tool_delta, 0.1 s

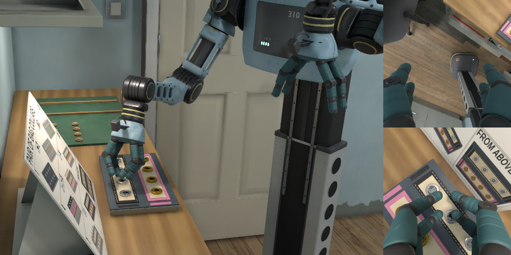R -154 568 1210, -16 90 -40, -93 0 38, 13, tips 19 -15 131, 19 14 131, -19 15 131, -19 -15 131. L 251 285 1006, 0 100 0, -72 0 70, 112, tips 19 66 131, 19 -66 131, -19 -66 131, -19 66 131. Base. Camera 1494, 2 34 94, 100 -5 0

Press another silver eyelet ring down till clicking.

R490509496499499503499t500501500i500500501m500500500r500500500 L500500500500500500500 B500500500
